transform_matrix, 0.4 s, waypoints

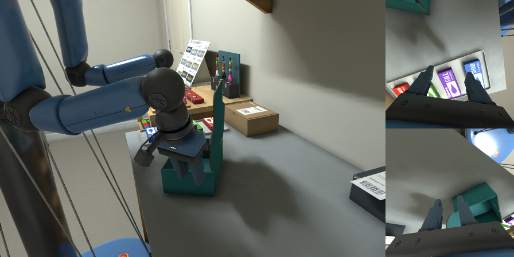R 432 -270 130, 16 26 -95, -81 58 3, 34. L 361 196 106, 0 -1 -100, -96 27 -1, 70. Base. Camera 436 -778 449, 1 93 -38, 100 -4 -6
right matrix: -0.559 -0.814 0.158 0.432 -0.770 0.580 0.264 -0.270 -0.306 0.026 -0.952 0.130; gripper: 0.034
left matrix: -0.269 -0.963 0.003 0.361 -0.963 0.269 -0.009 0.196 0.008 -0.005 -1.000 0.106; gripper: 0.070
base: 0.000 0.000 0.000

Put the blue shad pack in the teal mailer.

right matrix: -0.238 -0.968 0.082 0.471 -0.908 0.252 0.335 -0.279 -0.345 0.005 -0.939 0.133
left matrix: 0.202 -0.979 0.000 0.287 -0.979 -0.202 -0.001 0.245 0.001 0.000 -1.000 0.101
